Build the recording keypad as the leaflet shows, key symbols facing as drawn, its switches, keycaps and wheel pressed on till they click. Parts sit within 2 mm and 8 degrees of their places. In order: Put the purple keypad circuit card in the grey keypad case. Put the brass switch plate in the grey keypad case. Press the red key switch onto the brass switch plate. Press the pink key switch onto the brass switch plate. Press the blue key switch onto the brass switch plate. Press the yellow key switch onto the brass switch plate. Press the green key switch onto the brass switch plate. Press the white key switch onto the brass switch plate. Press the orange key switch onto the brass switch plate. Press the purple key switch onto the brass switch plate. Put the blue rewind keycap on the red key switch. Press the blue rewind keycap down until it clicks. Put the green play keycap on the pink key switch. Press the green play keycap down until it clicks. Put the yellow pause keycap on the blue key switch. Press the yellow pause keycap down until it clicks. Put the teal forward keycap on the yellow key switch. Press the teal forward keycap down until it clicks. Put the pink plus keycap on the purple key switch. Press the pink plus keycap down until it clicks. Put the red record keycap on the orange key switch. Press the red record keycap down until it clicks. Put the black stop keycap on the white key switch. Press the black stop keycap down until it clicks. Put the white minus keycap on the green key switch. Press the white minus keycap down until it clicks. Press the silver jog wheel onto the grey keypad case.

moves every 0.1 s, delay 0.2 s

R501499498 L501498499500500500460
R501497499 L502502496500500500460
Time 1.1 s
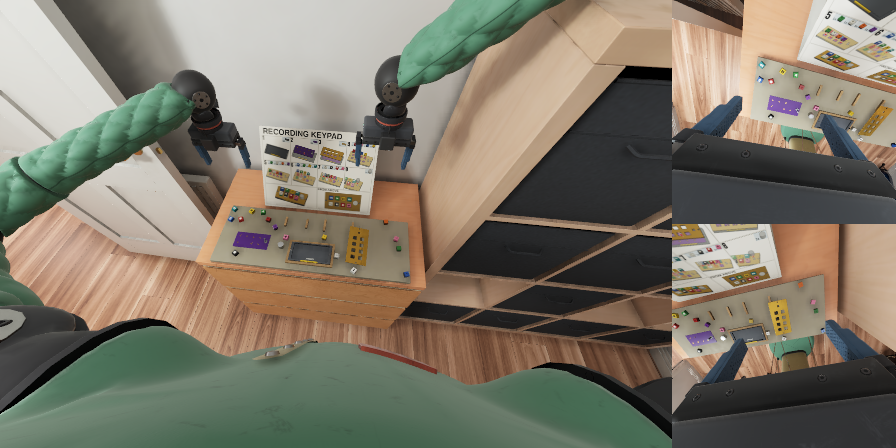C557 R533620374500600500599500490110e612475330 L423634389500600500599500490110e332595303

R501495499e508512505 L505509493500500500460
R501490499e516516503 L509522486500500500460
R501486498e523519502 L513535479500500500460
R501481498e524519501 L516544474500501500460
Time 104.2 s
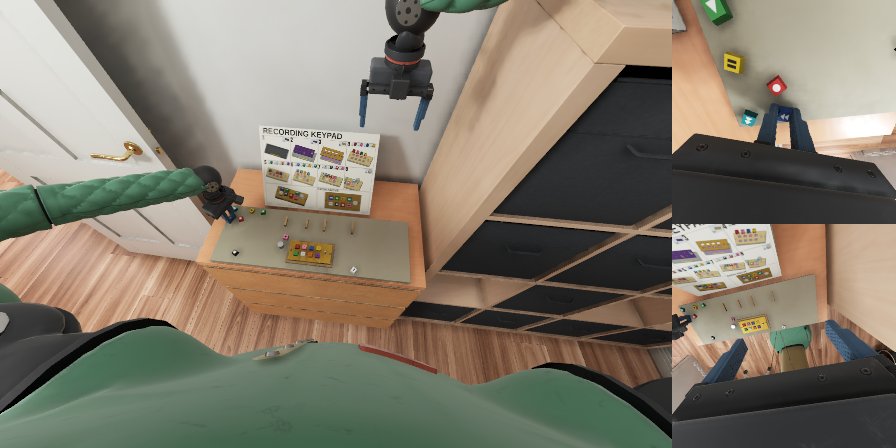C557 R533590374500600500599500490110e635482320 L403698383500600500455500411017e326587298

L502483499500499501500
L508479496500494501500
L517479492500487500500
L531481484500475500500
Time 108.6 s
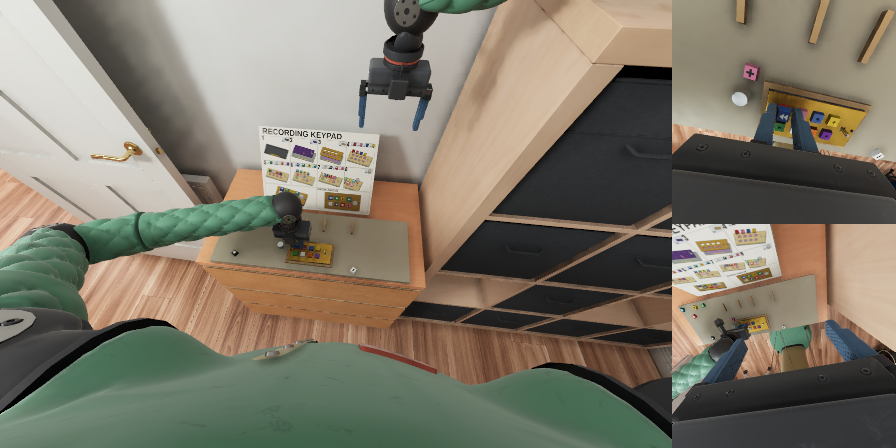C557 R532590374500600500599500490110e634482320 L469693352500600500599500488022e351622310

L501485499
L501487499
hold
hold
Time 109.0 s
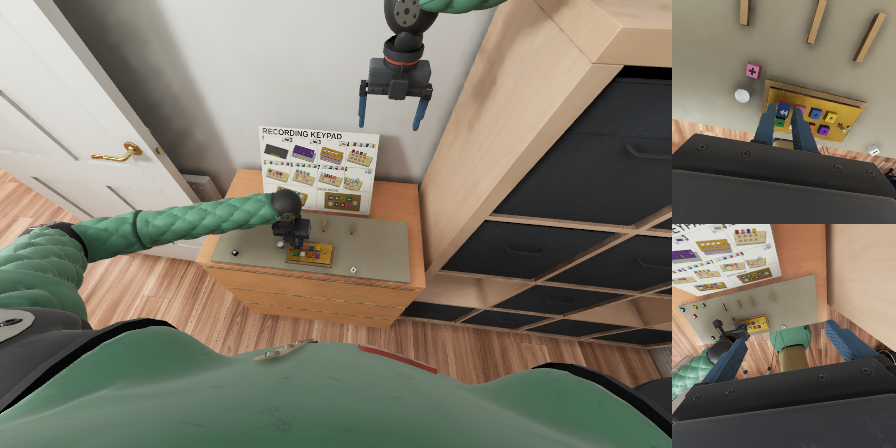C557 R532590374500600500599500490110e634482320 L469689352500600500599500488022e350621311

L501498499500500500485
hold
hold
hold
L500499499
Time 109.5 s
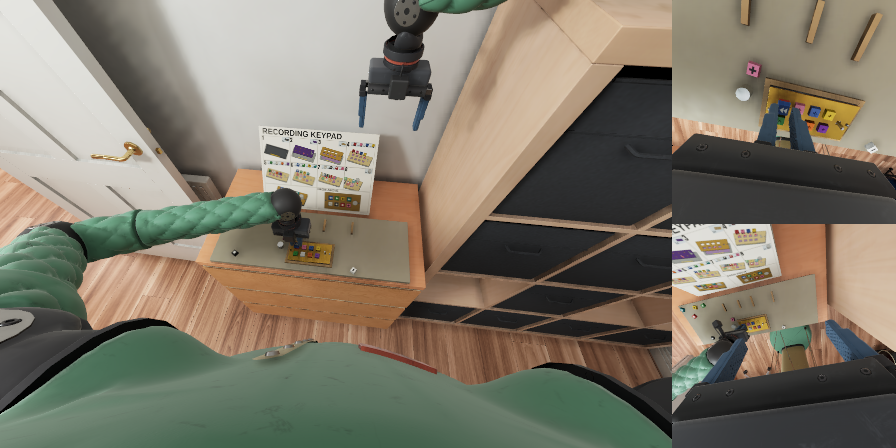C557 R532590374500600500599500490110e634482320 L469689351500600500599500488005e350621311

L500501499
L501504499
L501507499
L501507499
L500507499
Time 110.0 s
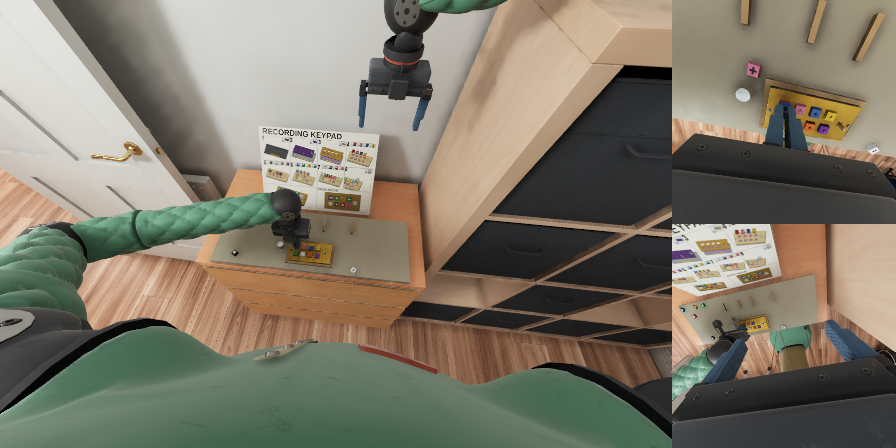C557 R532590374500600500599500490110e634481320 L469690352500600500599500488005e351621311

hold
L500506499
hold
L500505499
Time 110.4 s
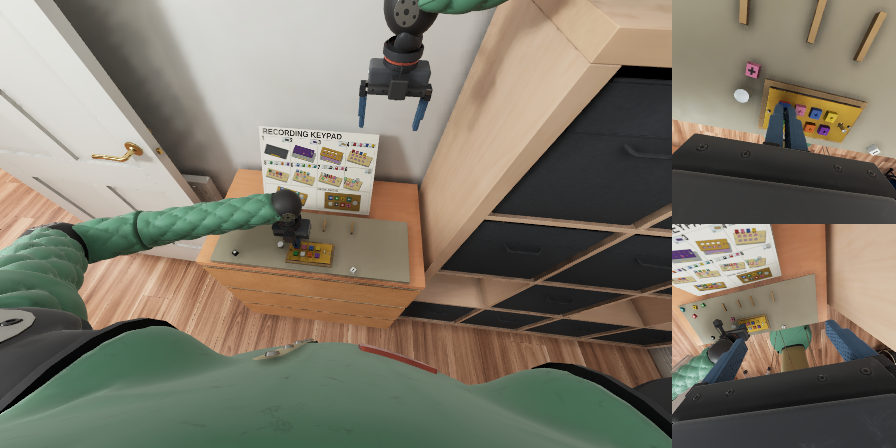C557 R532590374500600500599500490110e634482321 L469691352500600500599500488005e351621311

L500500499
L500493499
L501489499
L500488499501501500519
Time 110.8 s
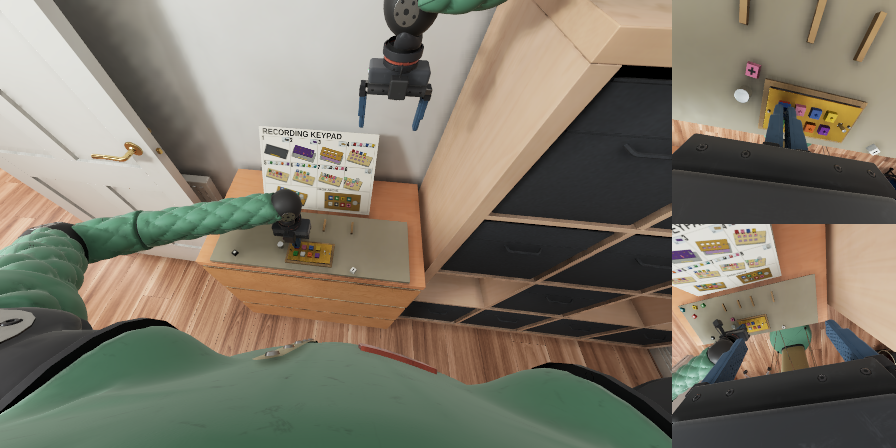C557 R532590374500600500599500490110e634482321 L469690352500600499599500488005e350621311

L495493504501506501500
L488496512500513501500
L477498526500524500500
L466499537500533500500e485471507
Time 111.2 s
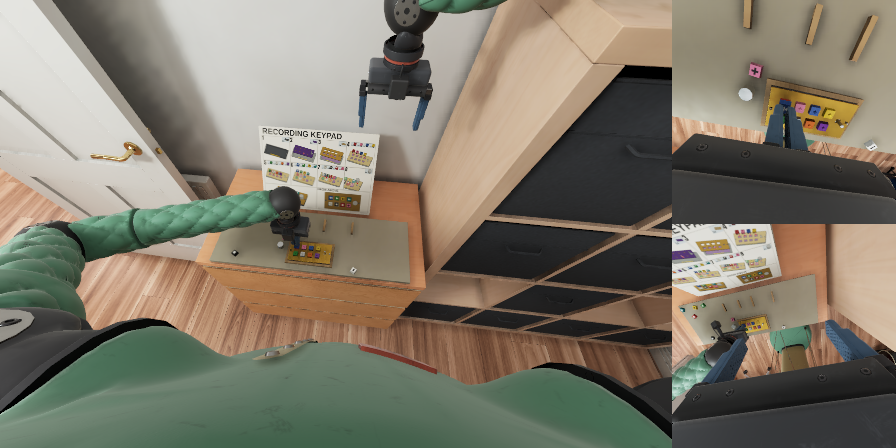C557 R532590374500600500599500490110e634481320 L467687353500600500598500483021e349618311

L460498543500538500500e485468507
L459498543500540500500
L462499542500539500500
L461500542501539500500
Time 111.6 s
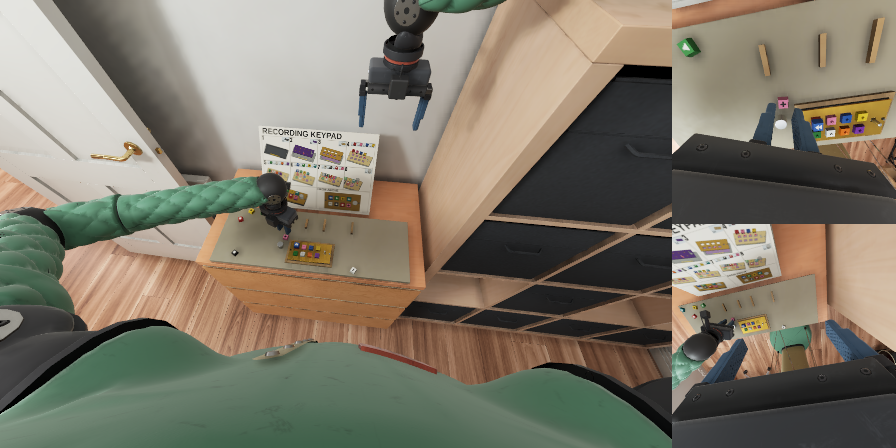C557 R532590374500600500599500490110e634481320 L454687368500600500580500441024e342606313

L464501539501536500500
L468503534501532500500
L478506524500523500500
L486506515500515501500
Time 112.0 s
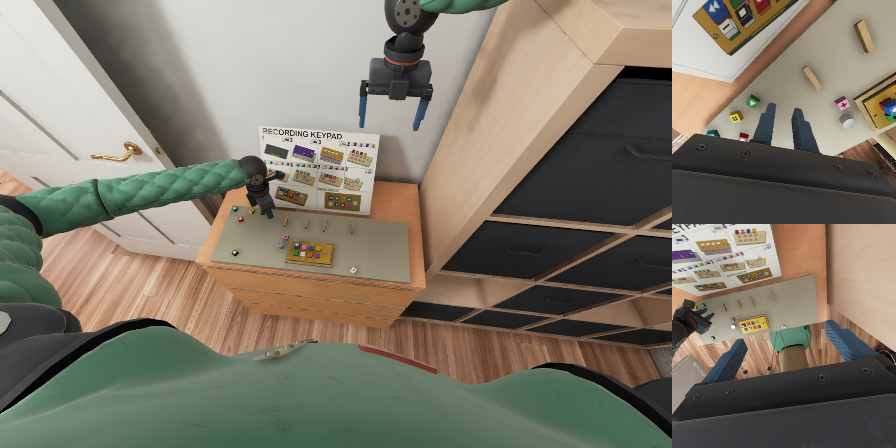C557 R533590373500600500599500490110e635482320 L438688385501600500539500408024e339599313

L494507506
L499507501
L501505499501500500500
L501502499
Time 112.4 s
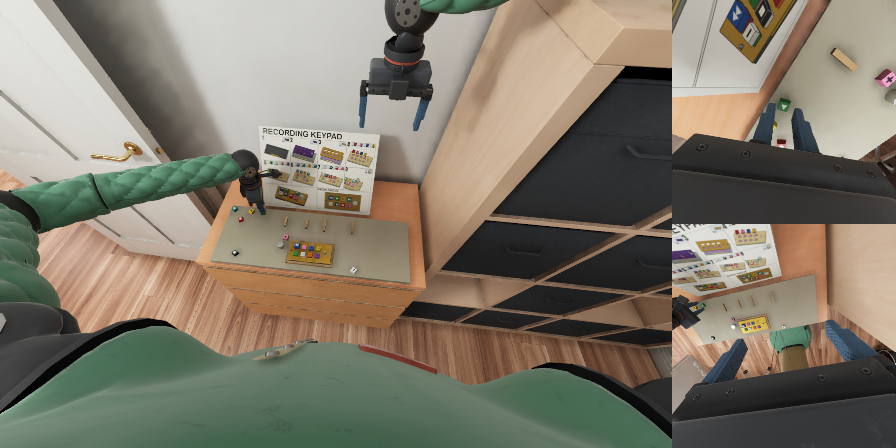C557 R533590373500600500599500490110e635482320 L433692391500600500521500402024e340599314

L501500499
hold
hold
hold
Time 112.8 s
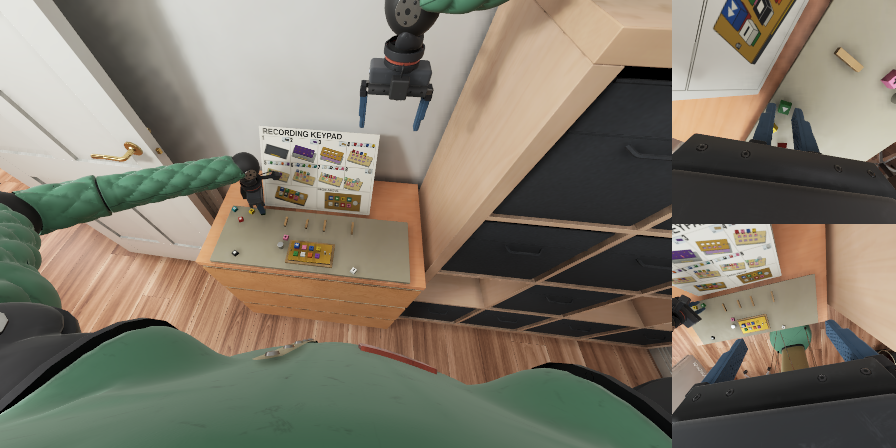C557 R533590373500600500599500490110e635482320 L433693391500600500521500402024e340600314

hold
L500503498500506500500
L499508497500510500500
L499511497500508500500e505502506
L500509498e506504506
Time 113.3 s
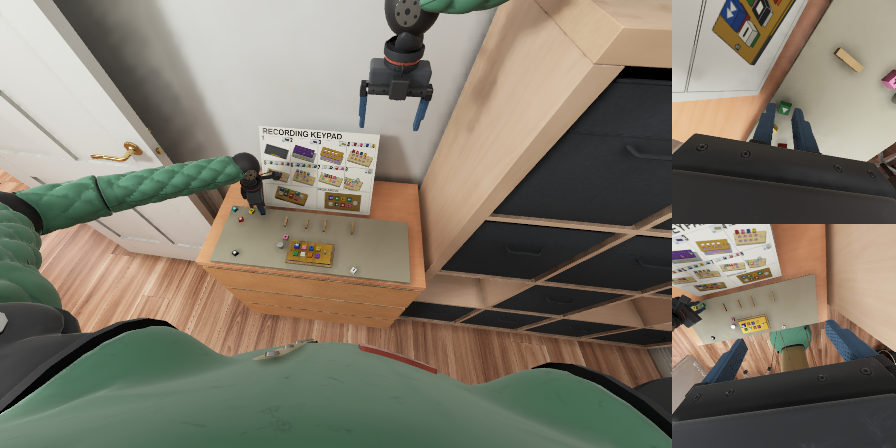C557 R533590373500600500599500490110e635482320 L433694391500600500516500401024e340600314

L500506499
L501504499500500500495
hold
hold
